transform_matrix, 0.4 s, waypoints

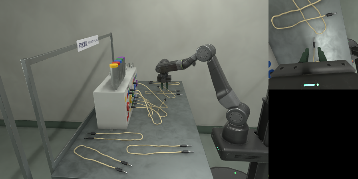R 507 -401 122, -5 -23 -97, -98 21 0, 30. Base. Camera 547 1106 686, 14 -92 -36, -99 -13 -5
matrix: -0.207 -0.977 -0.050 0.507 -0.950 0.213 -0.230 -0.401 0.235 0.000 -0.972 0.122; gripper: 0.030
base: 0.000 0.000 0.000

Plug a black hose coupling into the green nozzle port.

matrix: -0.317 -0.943 -0.101 0.499 -0.904 0.332 -0.270 -0.408 0.288 0.005 -0.958 0.066
